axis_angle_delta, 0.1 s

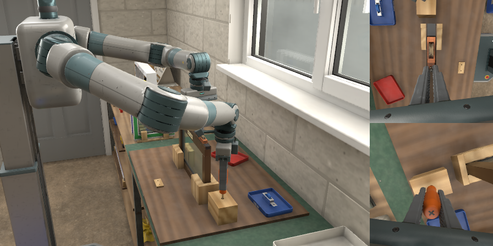R 561 -393 141, 0 0 -100, 45 89 0, 27. L 544 -192 267, 0 1 -100, -99 -14 0, 8. Base. Camera 122 -1388 782, 27 89 -36, 95 -30 -1

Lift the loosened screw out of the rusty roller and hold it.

right position: 0.0 0.0 -0.1; gripper: 1.7
left position: 0.0 -0.1 0.1; rotation: -0.10 -0.49 0.87 0.3; gripper: 0.0
base: 0.0 0.0 0.0
